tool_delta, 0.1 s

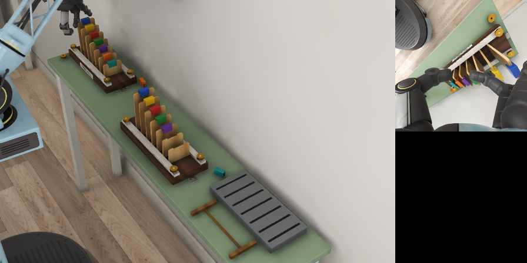R -506 1072 1959, 6 100 -2, 17 1 99, 34, tips 0 -30 158, 30 125 157, 0 27 160, -30 124 158. Base. Camera 1284, 0 63 77, 100 0 0

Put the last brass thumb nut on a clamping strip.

R537533513498499493501t500499501i500500500m500500500r500501499 B500500500
